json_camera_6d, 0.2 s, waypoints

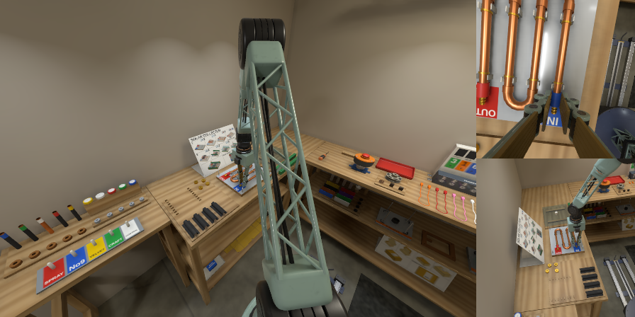R 31 155 1078, -1 85 53, 69 39 -61, 19. Base. Camera 759, 0 -85 -53
{"arm": {"position": [0.031, 0.155, 1.078], "rotation": [0.722, -0.363, 0.589, 0.692, 0.385, -0.610], "gripper": 0.019}, "base": [0.000, 0.000, 0.000]}

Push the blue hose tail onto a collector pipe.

{"arm": {"position": [0.032, 0.155, 1.079], "rotation": [0.722, -0.364, 0.589, 0.692, 0.386, -0.610], "gripper": 0.032}, "base": [0.000, 0.000, 0.000]}
